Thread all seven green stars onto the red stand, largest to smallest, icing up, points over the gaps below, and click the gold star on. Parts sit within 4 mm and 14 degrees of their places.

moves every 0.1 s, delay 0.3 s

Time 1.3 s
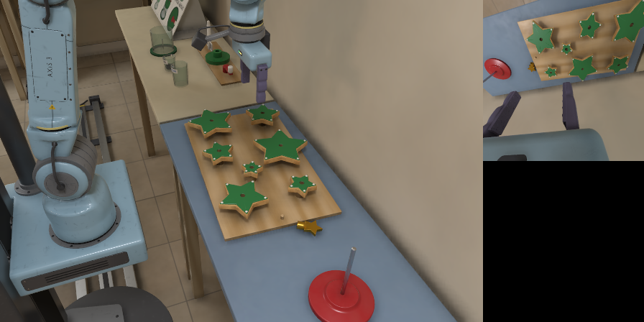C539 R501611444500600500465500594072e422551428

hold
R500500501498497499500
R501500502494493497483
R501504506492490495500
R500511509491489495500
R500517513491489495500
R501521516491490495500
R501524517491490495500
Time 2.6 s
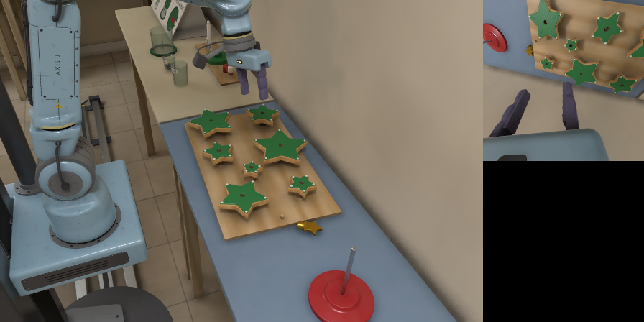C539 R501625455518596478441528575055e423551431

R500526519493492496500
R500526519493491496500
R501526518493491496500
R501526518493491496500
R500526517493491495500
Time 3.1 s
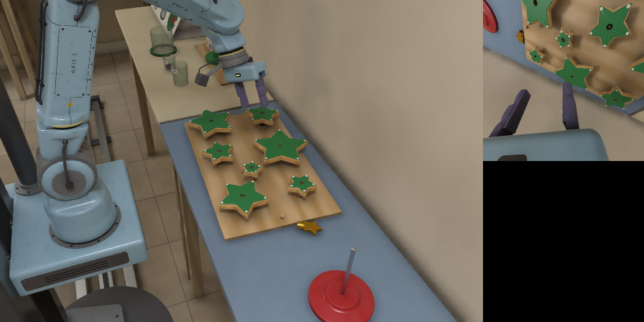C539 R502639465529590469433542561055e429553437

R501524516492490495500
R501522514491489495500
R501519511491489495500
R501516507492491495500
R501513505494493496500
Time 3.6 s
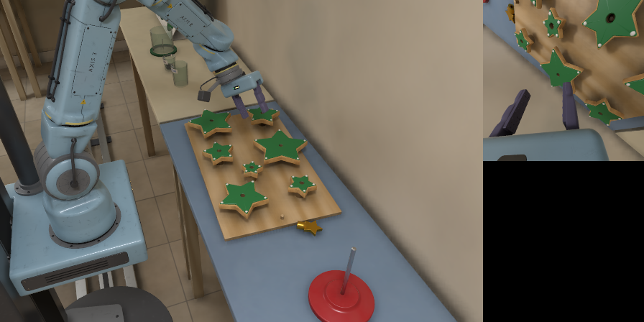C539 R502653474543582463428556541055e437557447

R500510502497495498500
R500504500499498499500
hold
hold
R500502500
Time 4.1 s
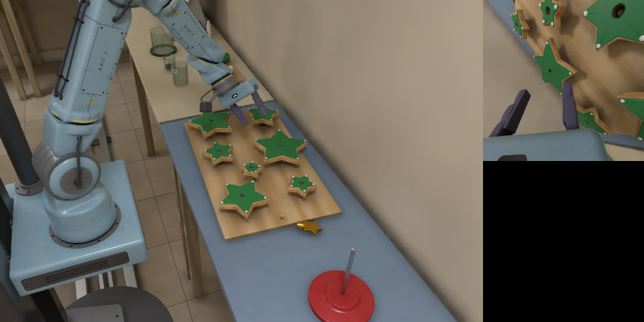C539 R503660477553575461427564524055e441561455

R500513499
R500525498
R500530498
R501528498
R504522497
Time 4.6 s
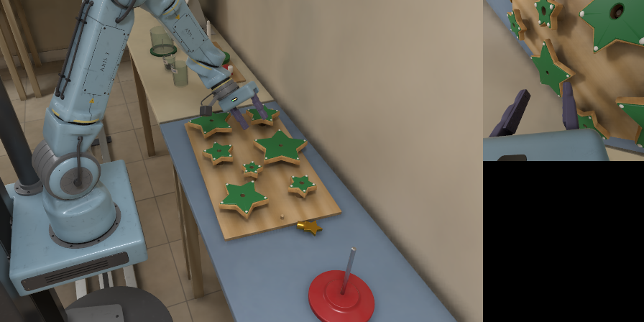C539 R503664477553575461427564524055e442562456

R508515497
R510509496499500498500
R510505496498500496500
R508499497497500491500
R506494498496500487500
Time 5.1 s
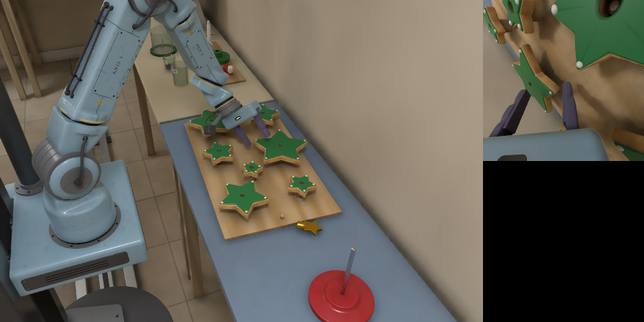C539 R505675475553575460428565524055e450568462

R505492499495500485500
R506491498494500484500
R506491498494500484500
R506492498495500484500
R506491498495500484500
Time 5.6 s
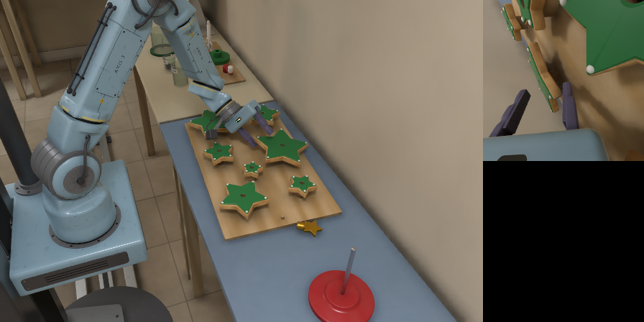C539 R509674474567559455443580519055e450571468

R505491499495500486500e500510514
R503495499497500492500
R501499499499500497500
hold
R500500501500500500460
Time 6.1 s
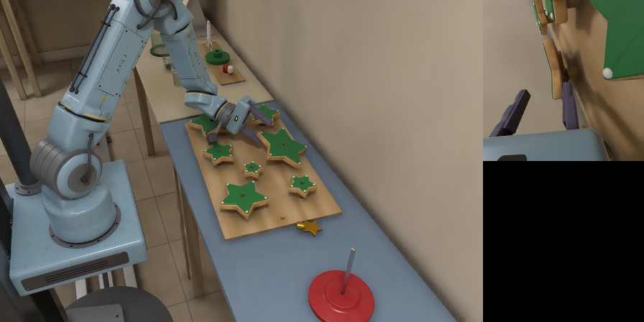C539 R512669473580535451467594511055e448575477

hold
R500500500
hold
hold
hold
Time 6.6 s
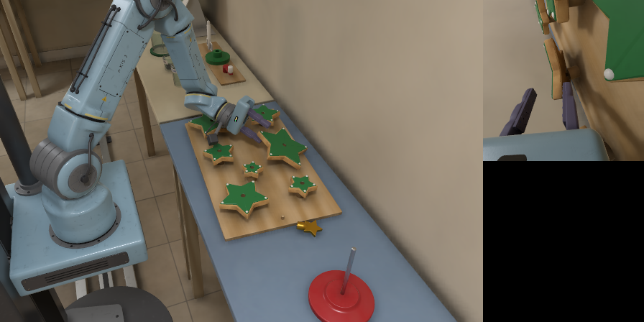C539 R512669473581533451468594511038e448576478

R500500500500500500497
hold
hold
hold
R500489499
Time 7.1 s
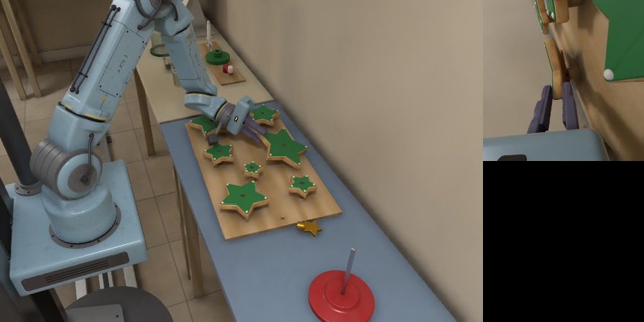C539 R512669473581534451467594511017e448576478

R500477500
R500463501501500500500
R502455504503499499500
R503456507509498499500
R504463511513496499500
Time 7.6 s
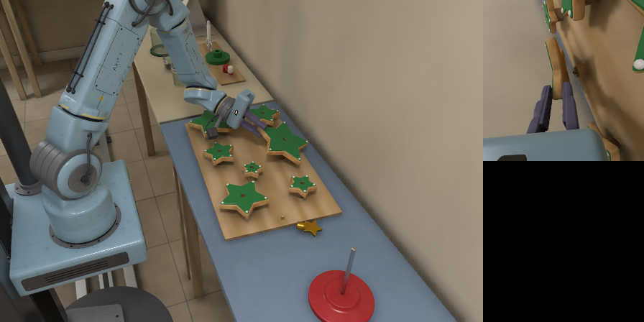C539 R512662473580534451467594511018e446573475

R503468512514494502500
R502468510512491506500
R500469505509489509500
R500469501508488509500
R500468496507487508500
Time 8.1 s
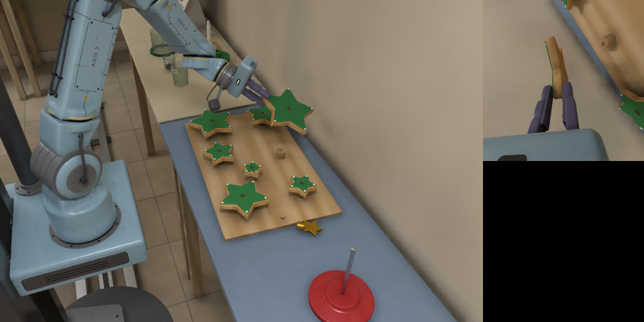C539 R513642478583544465464589526017e434560458

R500469491507487507500
R502470487507488505500
R503470483507488502500
R505473479506489499500
R506474475505491498500
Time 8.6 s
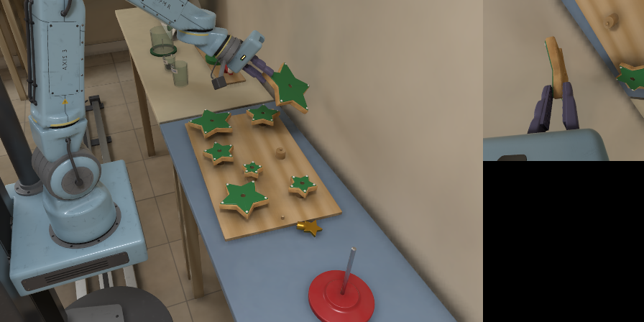C539 R513625476579560491444578527017e421552439

R509476472505493496500
R511478471504494494500
R514481469503496494500
R516482467503497493500
R514485470502498494500
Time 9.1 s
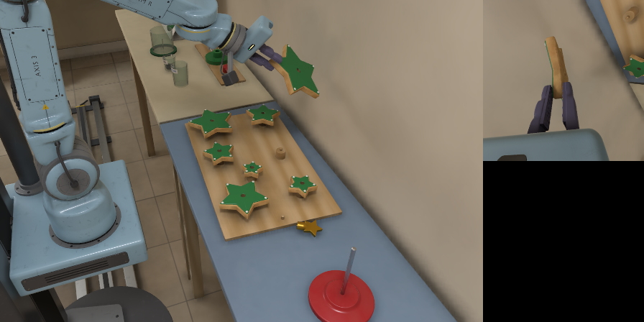C539 R517611463581557511442577525017e409549427

R510490474501499495500
R508492477500499496500
R507493477500500496500e499499504
R508492470501500494500e499499506
R511491455500500491500
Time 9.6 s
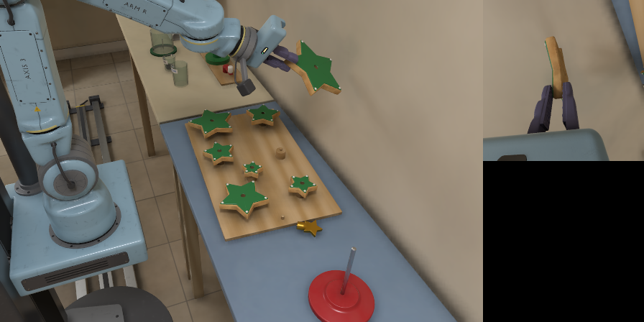C539 R524604448586549517449582525017e406549423

R511491441499501489500
R507494440498502488500
R505498444496503488500
R507502443495504488500
R509506443493505488500
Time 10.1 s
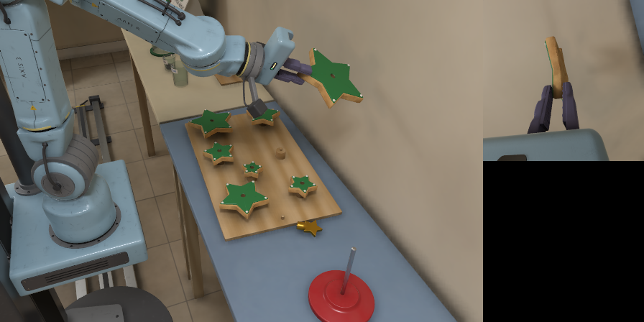C539 R528600427592537516460588525017e407549424

R509510446492506489500
R507515447491507489500
R506519448489508490500
R505524451488509491500
R503530454487510493500
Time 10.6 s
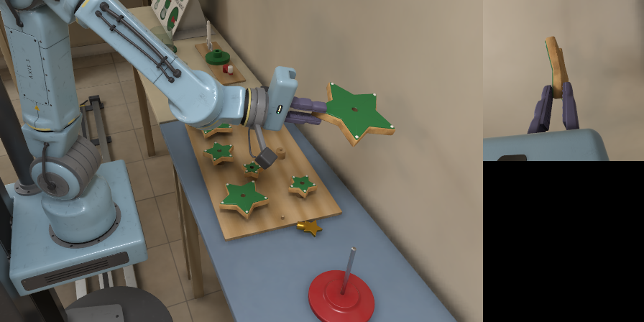C539 R532603397598517505482597515017e417550421

R501537458486510495500
R500542464485510497500
R499544471485510499500
R498542479487508500500
R497535486490506501500
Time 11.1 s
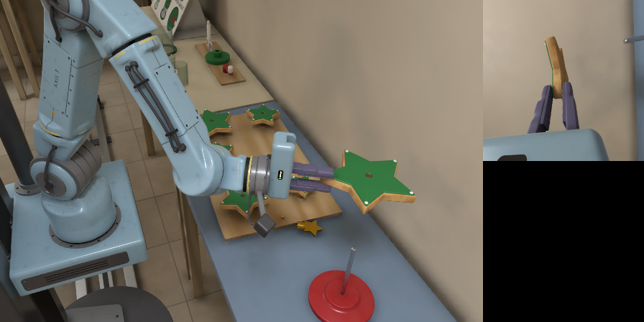C539 R534619372599503485496600493017e438556413

R498525492494503501500
R499513498498501500500
R500505500
hold
R500500500500500500500
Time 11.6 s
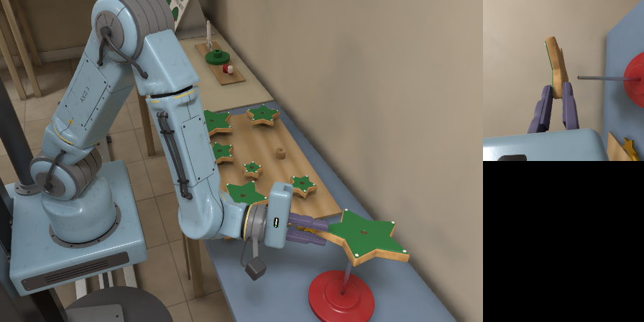C539 R533638363597500474493597475017e458566407

hold
R499501501504499499500
R498505501511498497500
R496508501516497496500
R496509501517497496500
R497507501513497497500
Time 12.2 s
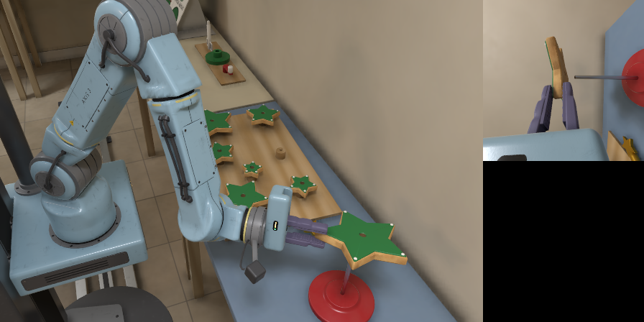C539 R533639364597500475494598479017e459567406

R498507500
R499507499
R500507501
R500506500
hold
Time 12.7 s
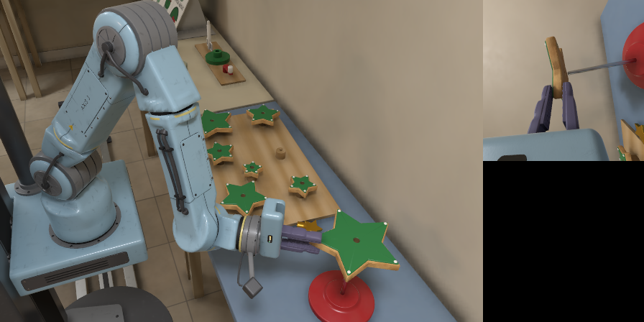C539 R531643364598501479499600500017e459569401

hold
hold
R500511500
R500522500
R500528500
R500527500
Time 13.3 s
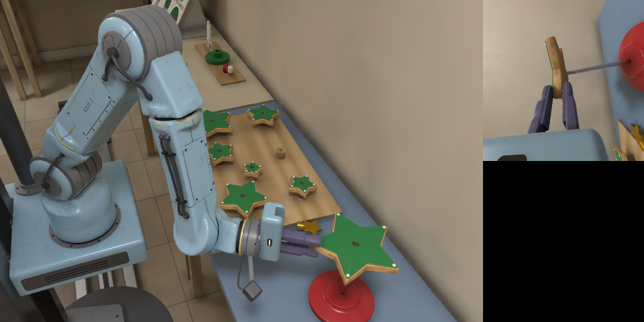C539 R531645364598501479499600500017e461570400

R500528500
R500528500500500501500
R499525500500500502500e511517488
R500523500500500504500
R500521500501500505500
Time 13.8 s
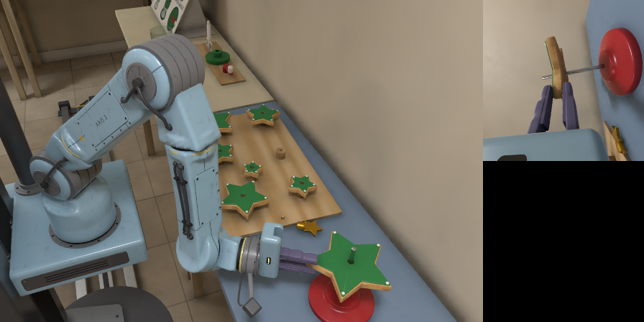C539 R531659364598501479499600500017e470580393

R500520500501500506500
R500516500500500505500
R500512500500500503514
R500506500
hold
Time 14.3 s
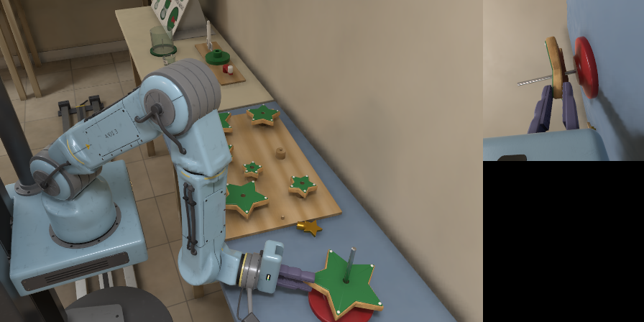C539 R531671364597509479491600501017e476587390

hold
R499500500500500501500
R498503500500500503500
R496506501500500504500
R493507501500500505500
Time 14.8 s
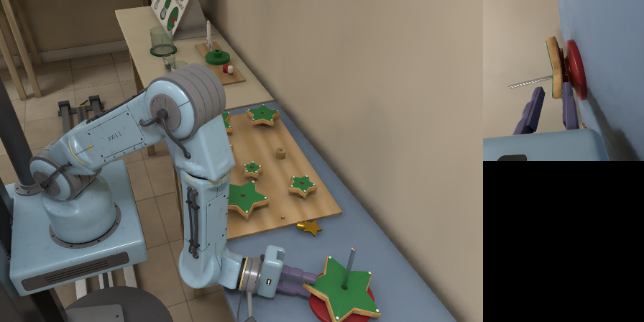C539 R531675364597511479489599501031e477589390

R490505502500500505500
R487501504
R485498504
R489498502
hold
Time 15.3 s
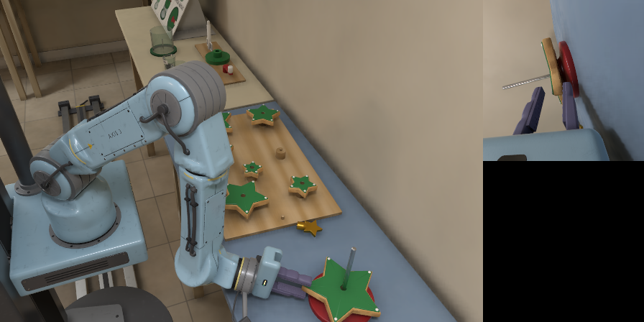C539 R528677364596518479481598501031e477588392

hold
hold
R500497503498494501500
R500495506496488501500
R499494509495485501500
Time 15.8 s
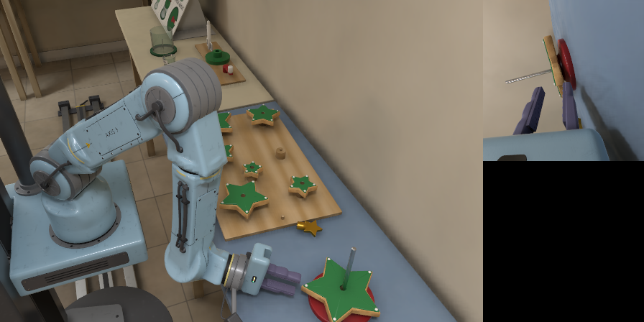C539 R524677365596519479481598501031e476587391

R498495512495484502500
R498494516494483502500
R497494519494483501525
R496494524494483501500
R495493527494483502500
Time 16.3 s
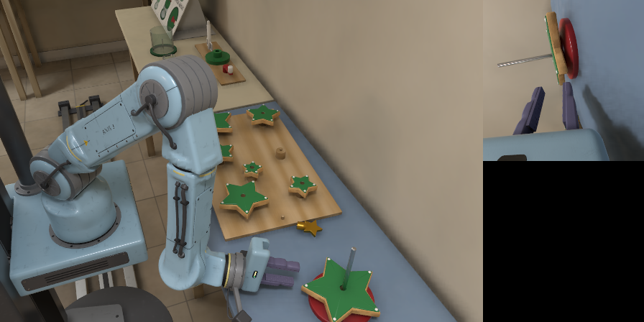C539 R523674370598521501479597488031e474585391

R495492529494483502500
R494492531495483502500
R494492534495483502500
R493491536494483502500
R492491538494483501500
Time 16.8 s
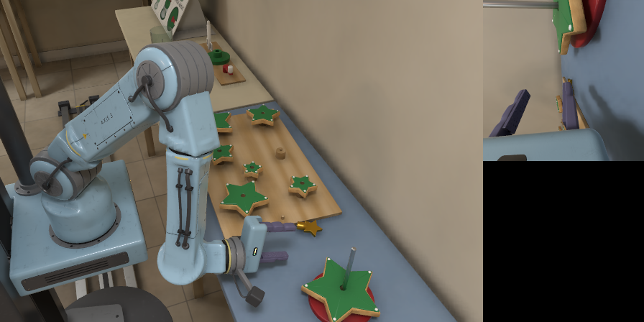C539 R521670384592525528483594471056e473581396

R492491538494483501500
R492492539495483502500
R492492540495484502500e493488527
R491491542494483502500e491488529
R491490544494482502500e487487529
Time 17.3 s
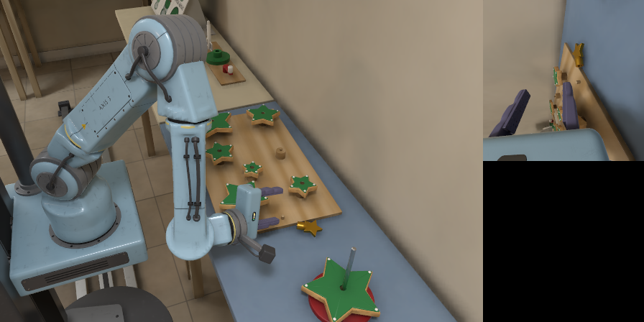C539 R517666404579532552492590457056e470575407

R490490546494482502500
R489491547494482502500
R489491546494482502500
R489491546494482502500
R489492545494482501500
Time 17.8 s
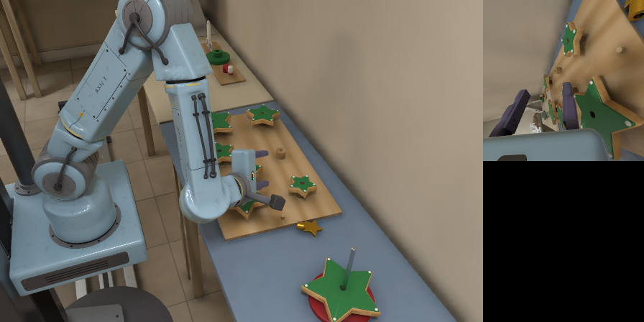C539 R511661428557542571505584446056e463568422

R489492544494482501500
R490493540494483502500
R491494538494484502500
R491495536494484502500e490497518
R491495535495484502500
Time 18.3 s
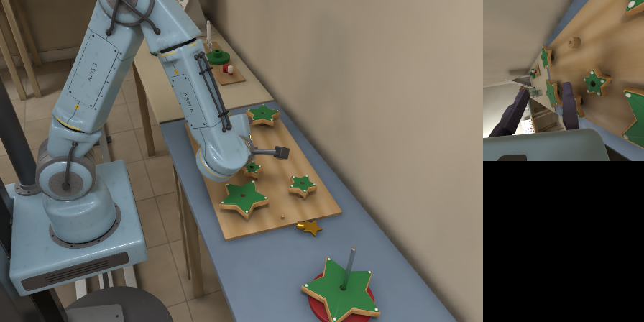C539 R505656452530552580522578441056e453562434

R491496533495484502500
R492497531494483501500
R492498529494483501500
R492499528495484502500
R493500525494484502500
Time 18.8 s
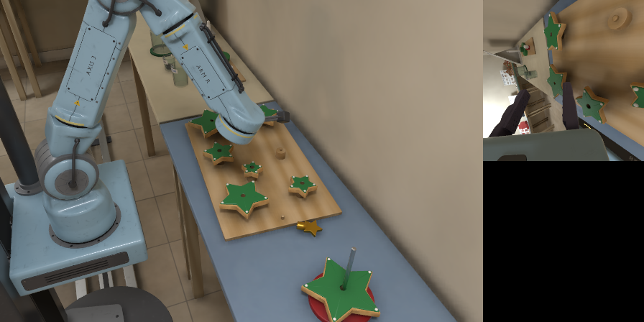C539 R500654471504561579537573442056e448560442

R493501521494483502500
R494502518495483502500
R495504515494483502500
R495505511494483501500
R496506508495484501500
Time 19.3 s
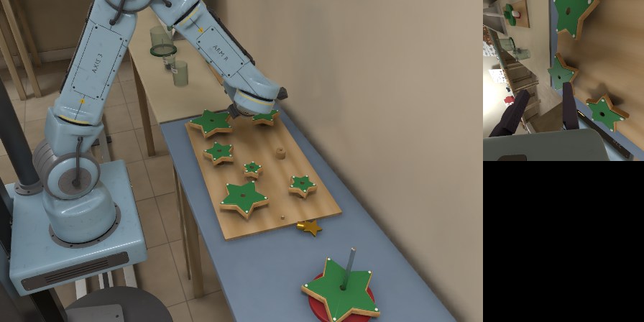C539 R496654484478569569552568448056e448562449

R497509504496487502500
R498511502496490502500
R499508501498494501500
hold
hold
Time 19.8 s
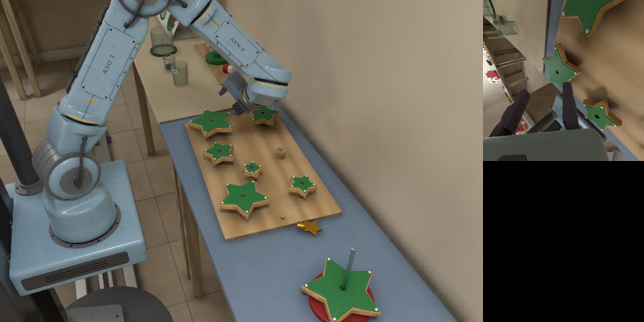C539 R494658489459574553564565458056e453567456

hold
R501513500
R502527499e512513512
R503534499500501499500
R502531499
R498523501
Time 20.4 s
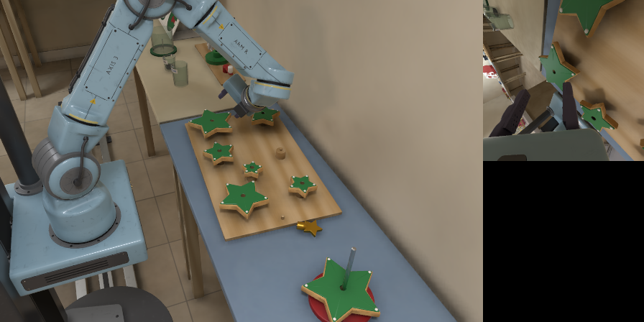C539 R494661489457575551565565460056e455569458

R494515505
R490508506501500501500
R491505505502500504500
R493499504505500508500
R495495503507500512500
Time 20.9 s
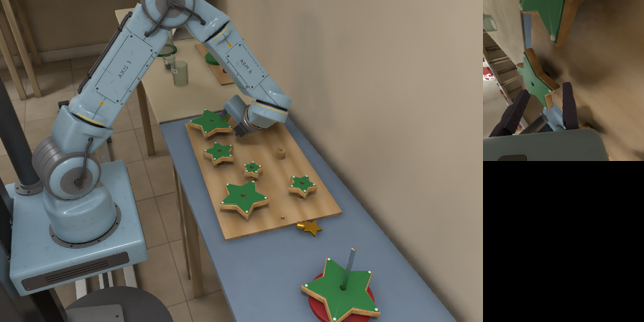C539 R494675490458575551565564459056e461576464

R496492503509500513500
R496492503509500514500
R496491502509500514500
R496491503509500514500
R495491503509500514500
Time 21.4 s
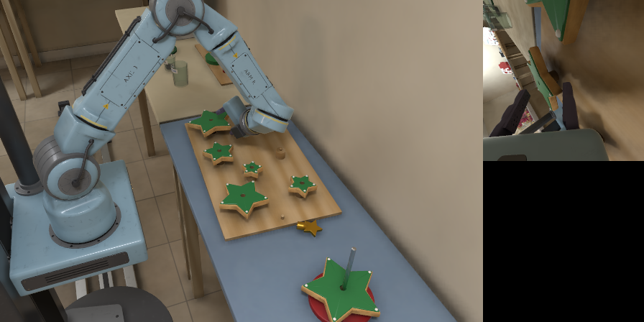C539 R490674492447562558554577466056e467579461

R495492503508500513500
R498495502505500508500
hold
R500500500501500501500
R500500500500500500460
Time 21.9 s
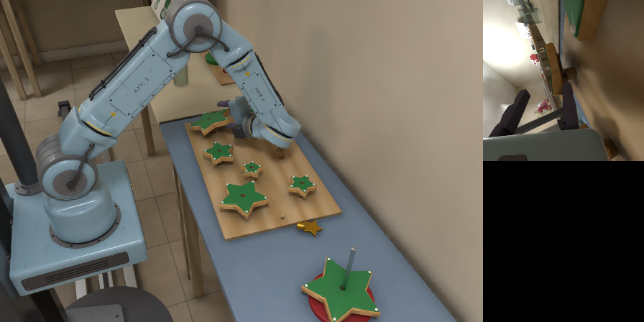C539 R488670493434537566532593480056e475584454

R500500500500500500500
hold
hold
hold
hold
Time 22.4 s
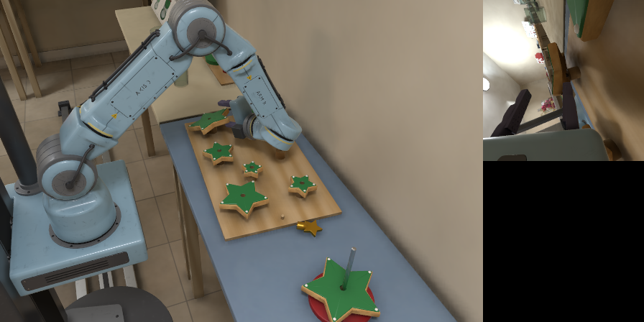C539 R488669493433534566530594482049e476585453

R500500500500500500497
hold
hold
R500492499500502500500
R501484498501505499500
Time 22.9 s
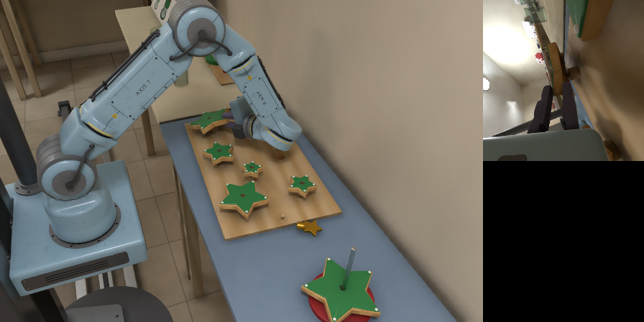C539 R488669493433534566529594482017e476585453

R503482495502511498500
R506486490503515498500
R508487484503517498500
R510487478503517498500
R511488473503516498500e491488482
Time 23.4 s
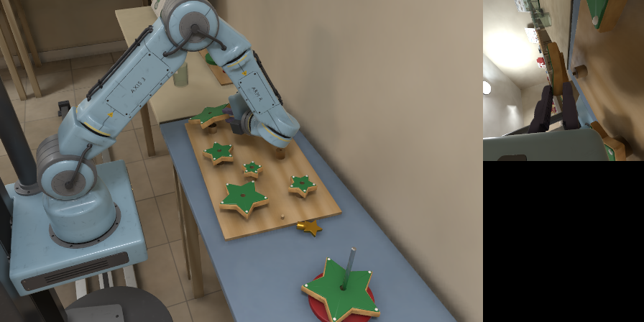C539 R488664493440534572529594480017e473580450

R511489470503515498500
R512489468503514498500
R513489465503514498500
R515488459503515498500
R517488453503516498500
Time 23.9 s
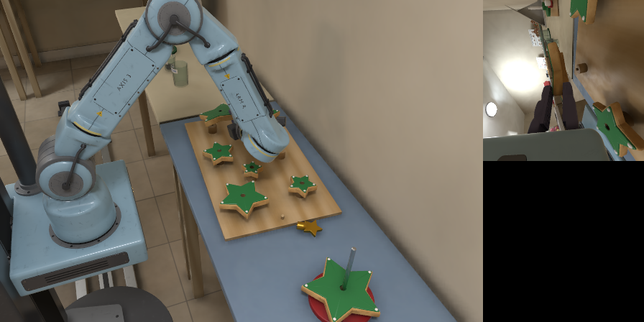C539 R494658480466531589527594477017e468573440

R518487449503516498500
R518488449503515498500
R517489448503515497500e497498475
R518490448503515497500
R518490448503515498500
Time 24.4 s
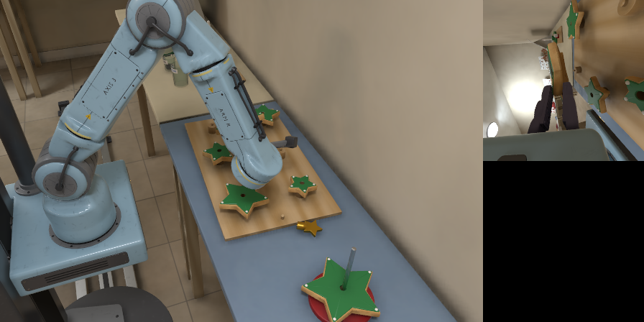C539 R502651457494527596524594475017e465569426

R518490447503515498500
R518490448503514498500
R518490447503514498500
R518491446503515498500
R518491447503515498500
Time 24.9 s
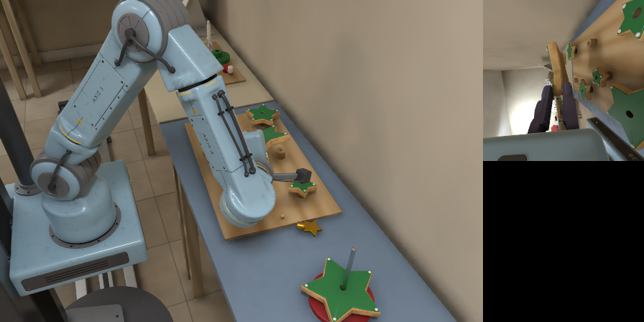C539 R512645429522522595521594473017e463569411

R517492448503515497500
R517492449502516497500e500507480
R515493453502515498500
R513494460503513498500
R513495462503513498500
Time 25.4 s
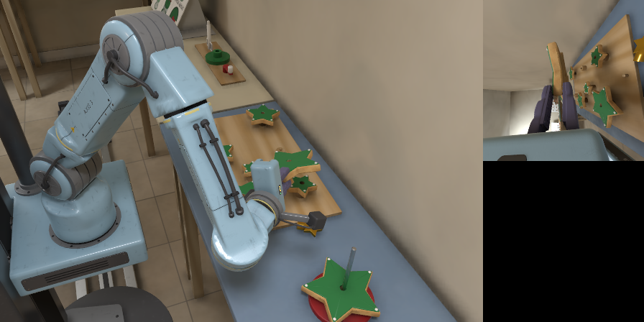C539 R521640400547516587517595473017e462572397

R513495462502514498500
R512495463502515498500
R511496464503515497500
R511497467503516497500
R510498471503517497500
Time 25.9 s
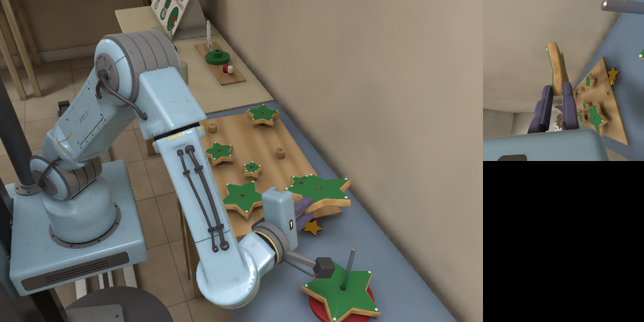C539 R529637377569510572514595473017e461575388

R507498477503517497500
R505500482503516498500
R504504489502512498500
R502508495502509498500
R501507498501505499500
